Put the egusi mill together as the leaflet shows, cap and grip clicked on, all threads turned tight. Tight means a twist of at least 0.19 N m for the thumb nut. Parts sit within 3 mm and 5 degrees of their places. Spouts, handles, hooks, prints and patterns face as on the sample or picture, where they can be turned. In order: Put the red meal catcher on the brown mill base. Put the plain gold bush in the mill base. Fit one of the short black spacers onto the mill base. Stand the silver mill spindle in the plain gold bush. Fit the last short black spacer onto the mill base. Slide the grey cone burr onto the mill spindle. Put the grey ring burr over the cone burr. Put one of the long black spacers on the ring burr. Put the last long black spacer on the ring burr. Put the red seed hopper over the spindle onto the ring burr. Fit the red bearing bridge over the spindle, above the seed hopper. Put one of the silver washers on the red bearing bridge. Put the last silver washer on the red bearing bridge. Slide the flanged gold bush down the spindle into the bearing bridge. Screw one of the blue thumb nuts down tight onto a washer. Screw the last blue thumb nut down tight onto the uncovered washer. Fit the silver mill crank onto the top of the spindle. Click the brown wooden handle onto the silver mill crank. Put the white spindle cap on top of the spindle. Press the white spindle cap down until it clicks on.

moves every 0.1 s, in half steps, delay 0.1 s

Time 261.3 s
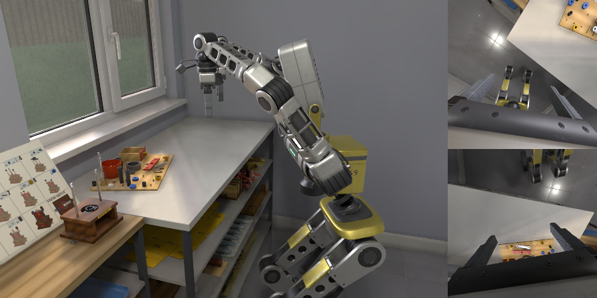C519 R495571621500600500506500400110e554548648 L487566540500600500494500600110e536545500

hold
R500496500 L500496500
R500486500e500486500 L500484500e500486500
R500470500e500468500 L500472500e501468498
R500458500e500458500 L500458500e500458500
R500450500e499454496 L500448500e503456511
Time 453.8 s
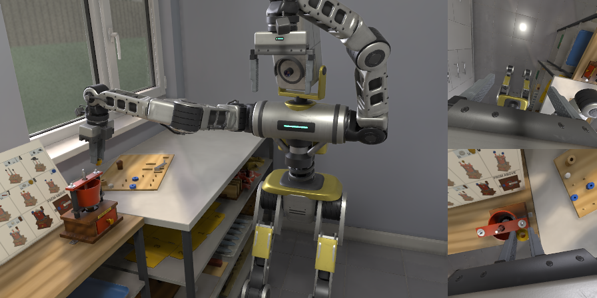C519 R395598518484598506534500594024e473558495 L533535454500600500407500536110e590515481

R486484466499502502500
R493492483
hold
hold
hold
hold
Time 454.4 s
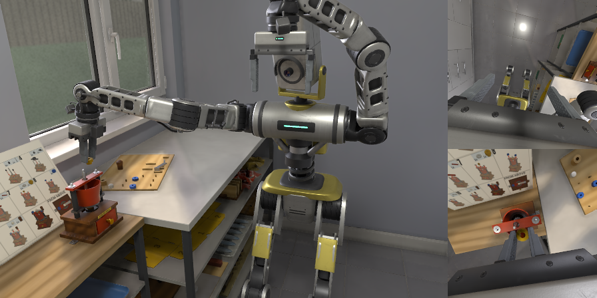C519 R393595512483598506536500593024e471557497 L533535454500600500407500536110e590515481

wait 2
R495502496
R488504490501502498500
R481512486
R478520485498500499500
R485522489
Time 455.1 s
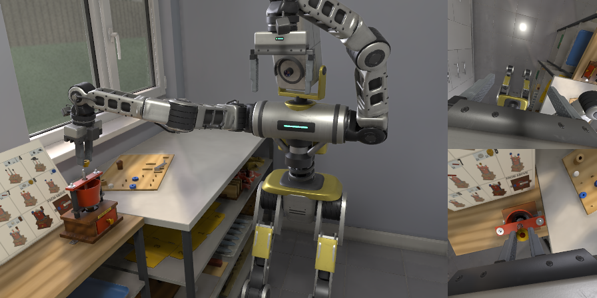C519 R390597509484599507536500593024e469558498 L533535454500600500407500536110e590515481

R495518496
R500510500
hold
R500500500
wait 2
R500502500
R500504500
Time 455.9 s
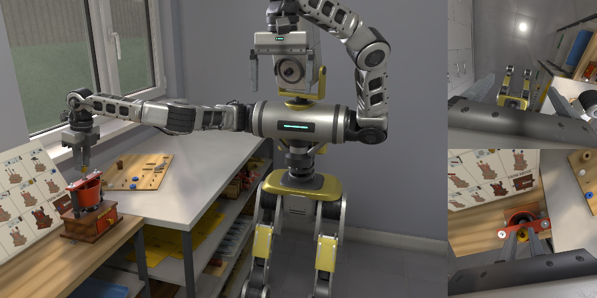C519 R388600508484599506536500593024e468560499 L533535454500600500407500536110e590515481

R501506498
R500508500
R500506500
hold
hold
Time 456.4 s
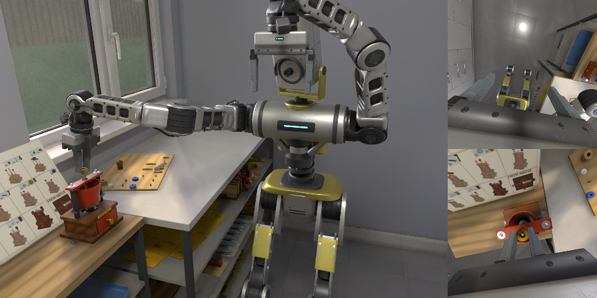C519 R388602508484599506536500593024e468560498 L533535454500600500407500536110e590515481

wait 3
R502508501502500501500
R502514501
R500516500
R500514500
R500508500
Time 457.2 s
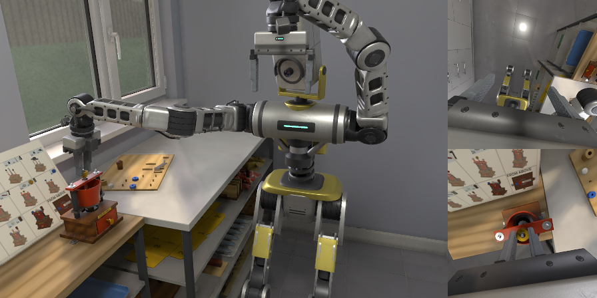C519 R388605508484598507536500593024e468562498 L533535454500600500407500536110e590515481

hold
hold
R500502500
R500496500
hold
hold
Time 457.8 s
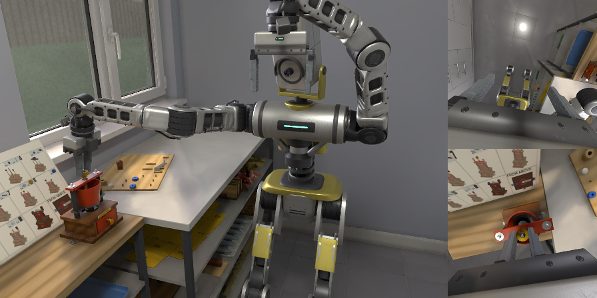C519 R388604508484598507536500593024e468562498 L533535454500600500407500536110e590515481

R500498500
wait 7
R500502500
R500506500
R500508500
R500506500
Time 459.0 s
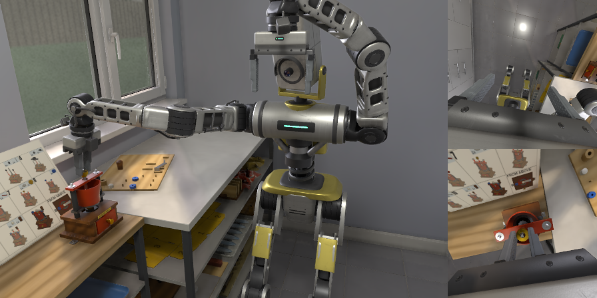C519 R388605508484598507536500593024e468562498 L533535454500600500407500536110e590515481

hold
hold
hold
R500506500
R500510500
R500512500
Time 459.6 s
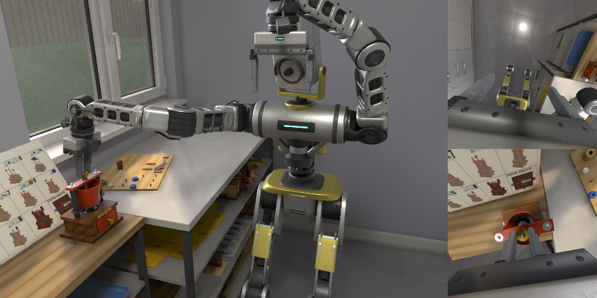C519 R388606508484598507536500593024e468563497 L533535454500600500407500536110e590515481

R502510501
hold
R500502500
hold
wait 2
R500508500
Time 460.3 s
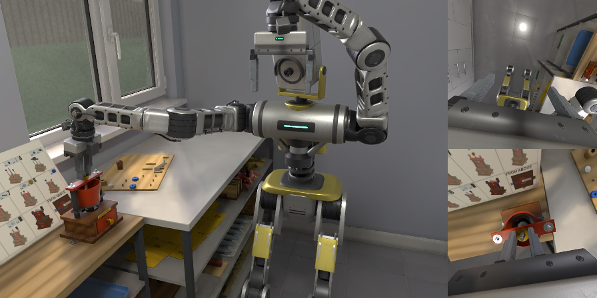C519 R388608508484598507536500593024e468564497 L533535454500600500407500536110e590515481

R498514499498500499500
R499516497
R499516497499500497500
R499518497
hold
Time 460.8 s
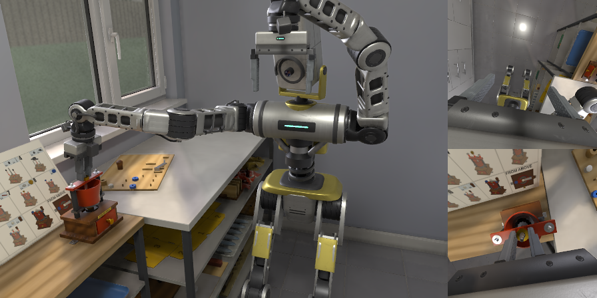C519 R388609508484599506536500593024e468564497 L533535454500600500407500536110e590515481

hold
R499514497
R499510497500500500500
R499506497
R499502497
hold
R499500497
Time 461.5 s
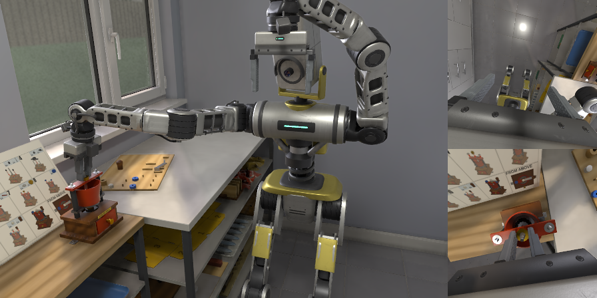C519 R388609508484599506536500593024e468564497 L533535454500600500407500536110e590515481

hold
hold
R498502499499500502511
hold
R500500500
hold
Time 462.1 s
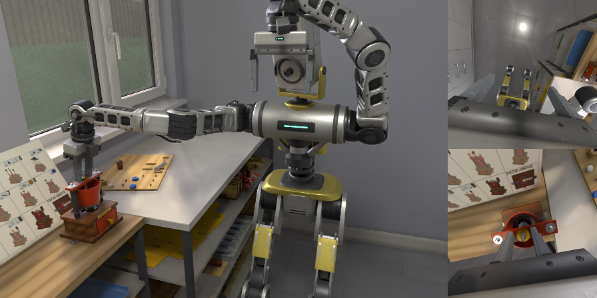C519 R388609508483598506536500593035e468564497 L533535454500600500407500536110e590515481

hold
hold
R500488500
R500470500
R501444504
R505432516499496497507
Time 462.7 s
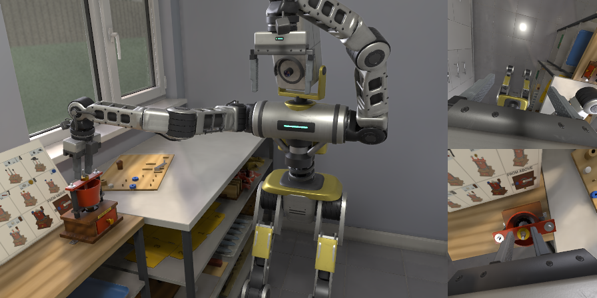C519 R388606508483598506536500593035e468563497 L533535454500600500407500536110e590515481

R513456552499488496500
R519494586500480494500
R524516602500476492500
R526524605500476492500
R526528603500476492500
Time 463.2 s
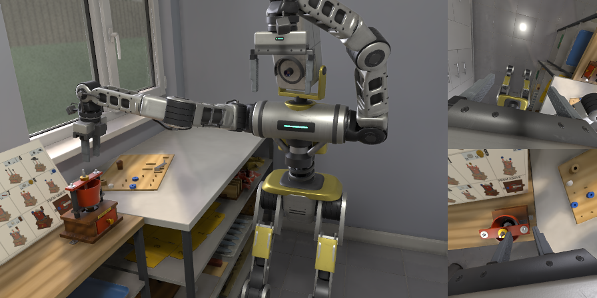C519 R392598524487599504524499597042e467556500 L533535454500600500407500536110e590515481

R526528605500476492500
R524528604500476492500
R524530602498476493500
R524538598500476494500
R524546591500478494500
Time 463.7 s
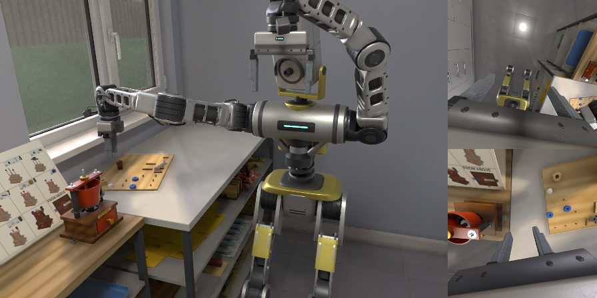C519 R400607555494600500499500600042e457554510 L533535454500600500407500536110e590515481

R520558582500482494500
R518568571500484494500
R514578557501486496500
R510584541501490498500
R506586527501494498500
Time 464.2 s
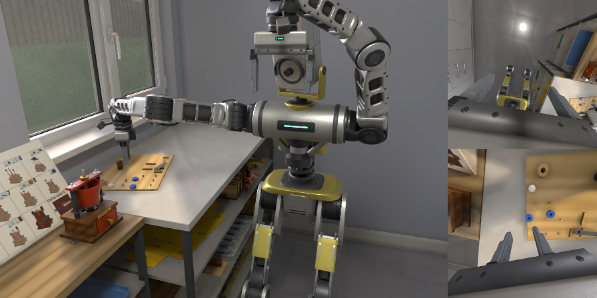C519 R405625575499600500483500599042e448559519 L533535454500600500407500536110e590515481

R503582516501496498500
R502562507
R499538502
R500516500
hold
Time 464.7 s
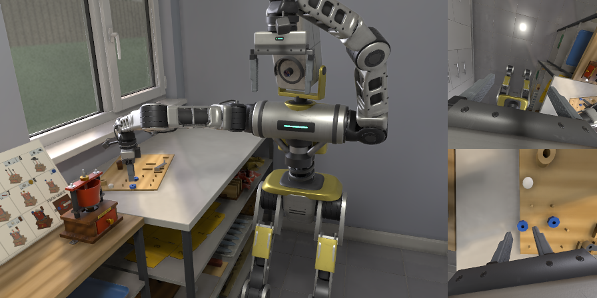C519 R405642578500600500481500598042e445565522 L533535454500600500407500536110e590515481

R500500500
hold
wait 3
R500508500
R497518501502502501500
R497530501
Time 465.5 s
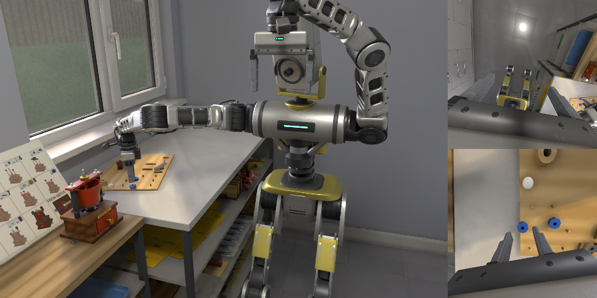C519 R405643578500600500481500598042e445566522 L533535454500600500407500536110e590515481

R498536499499502502500
R498532499
R500520500
R500510500
hold
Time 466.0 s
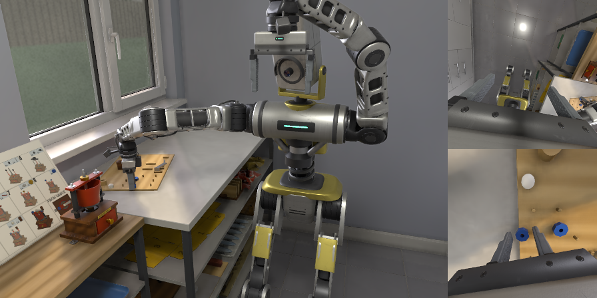C519 R405650578499600500482500598042e444569523 L533535454500600500407500536110e590515481

R500500500
R500498500500500500478
hold
hold
R500500500500500500492
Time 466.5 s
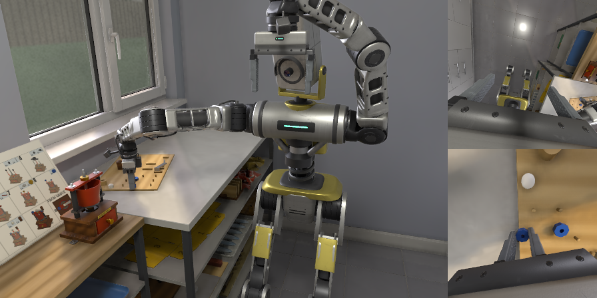C519 R405650578499600500482500598025e444569523 L533535454500600500407500536110e590515481

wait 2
R500488500
R500470500
R501444498
R501422498501496498500
R497406489500490500500
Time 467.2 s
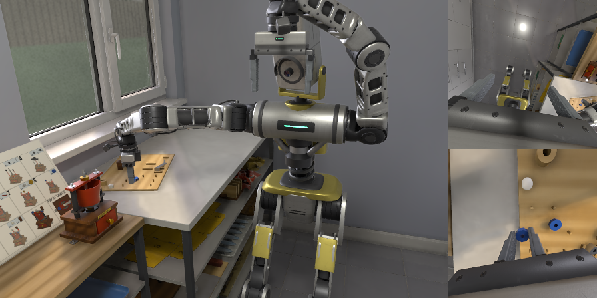C519 R405642578499600500482500598025e445566522 L533535454500600500407500536110e590515481

R494402479500482500500
R493422470500472500500
R490448465501464498500
R489468463501462498500
R487478460500462500500e514494483
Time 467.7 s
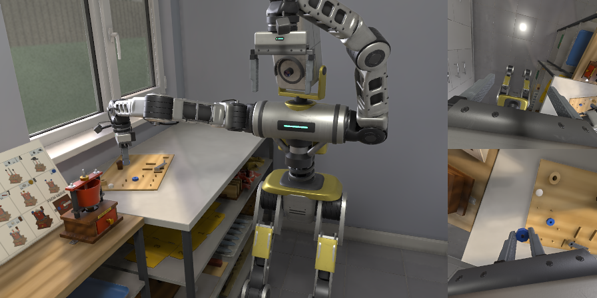C519 R403621571500600500459499591025e450556518 L533535454500600500407500536110e590515481

R487482460500464500500
R489484461500464500500
R489484461498462499500
R489484461498462499500
R489484461500464500500
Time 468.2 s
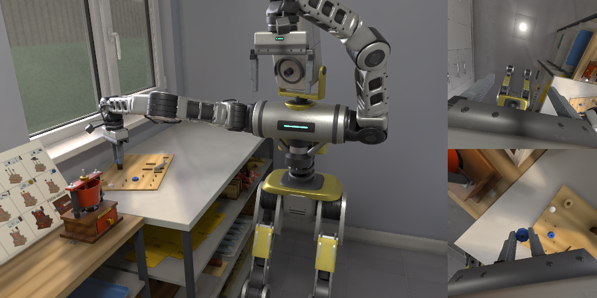C519 R400616560500600500430500571025e454554513 L533535454500600500407500536110e590515481

R489484461500464500500
R489484461500462500500
R489482461500462500500
R489482461499464502500
R489482461499464502500
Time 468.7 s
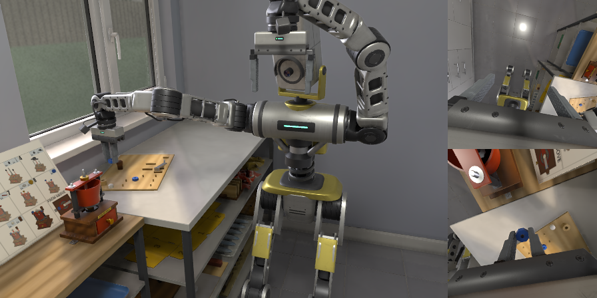C519 R397612549500600500409500542025e457551511 L533535454500600500407500536110e590515481

R489484463500464500500
R489484463501462498500
R489484461500462500500
R489482461500464500500
R489482461500464500500
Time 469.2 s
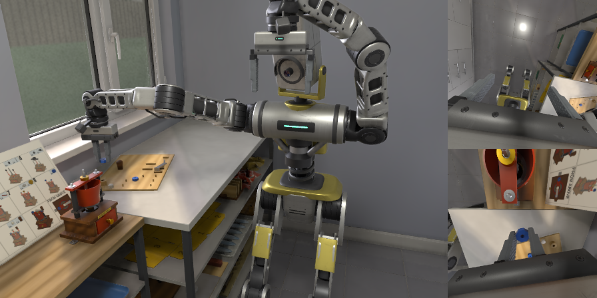C519 R394606538500600500400500504025e460548509 L533535454500600500407500536110e590515481

R489484461500464500500
R489484461500462500500
R489482461498462499500
R489482461498464499500
R489484463500464500500
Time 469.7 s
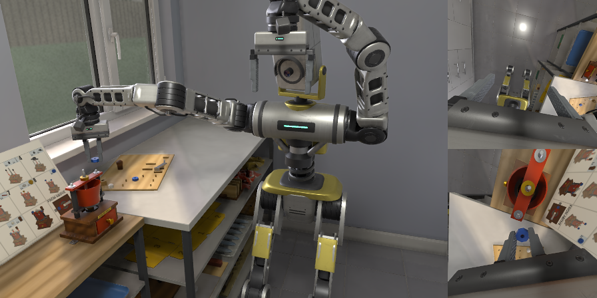C519 R391602527500600500405500469025e461547510 L533535454500600500407500536110e590515481

R489484463500462500500
R489482463500462500500
R489482461500464500500
R489484461500464500500
R489484461499464502500
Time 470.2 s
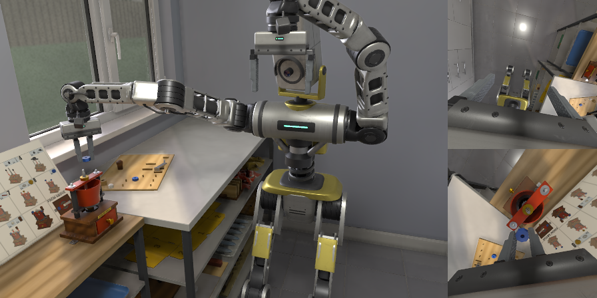C519 R388597517500600500419500441025e460546511 L533535454500600500407500536110e590515481

R489482461497464501500
R489482461498462499500
R489484463500462500500
R489488463500464500500
R491494463500466500500
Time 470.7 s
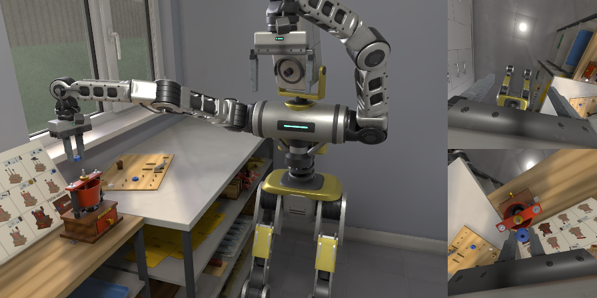C519 R385593507500600500445500416025e457547514 L533535454500600500407500536110e590515481

R491522468500470500500
R493550477500476500500
R495552488
R499536496500496500500
R501516498
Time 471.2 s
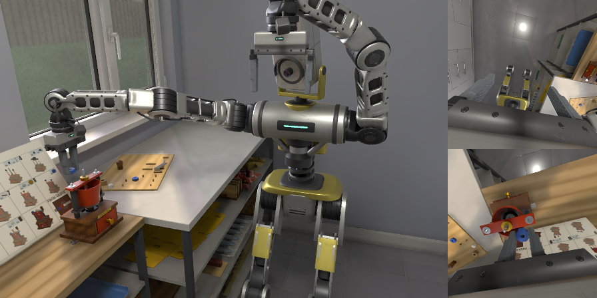C519 R383602501500600500464500407025e454553514 L533535454500600500407500536110e590515481

hold
R500500500
hold
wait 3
R502502486
R504506474498500499500
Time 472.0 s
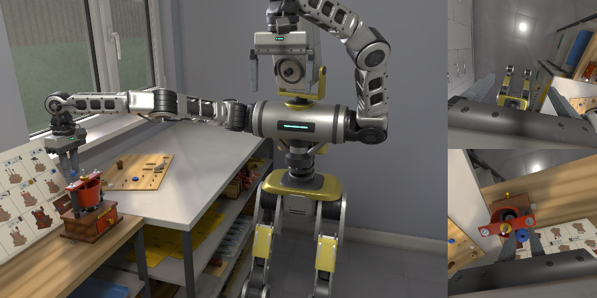C519 R383603499500600500464500407025e454553514 L533535454500600500407500536110e590515481

R506512475
R506516481
R504512489
hold
hold
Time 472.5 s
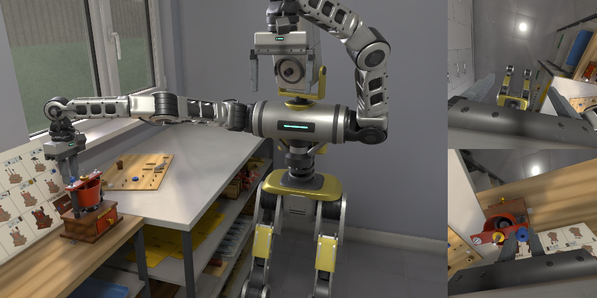C519 R384605495500600499464499407025e454555512 L533535454500600500407500536110e590515481

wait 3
R497498501
hold
R500500500
hold
hold
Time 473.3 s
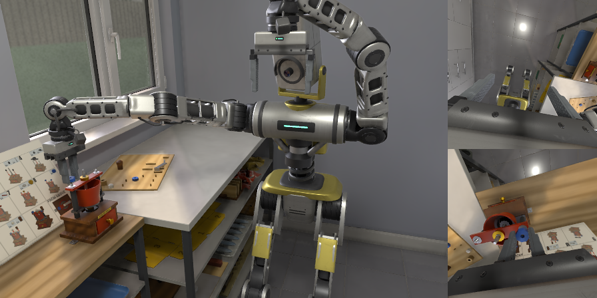C519 R384605495500600499464499407025e454555513 L533535454500600500407500536110e590515481

R500502500
R500504500
R501506498
R501508498
R500508500
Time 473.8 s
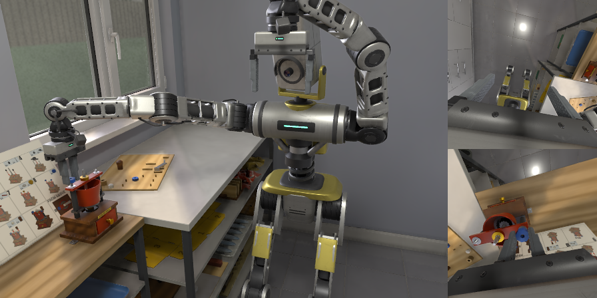C519 R384606495500600499464499407025e454556512 L533535454500600500407500536110e590515481

R499508502
hold
hold
hold
R500502500500544500500
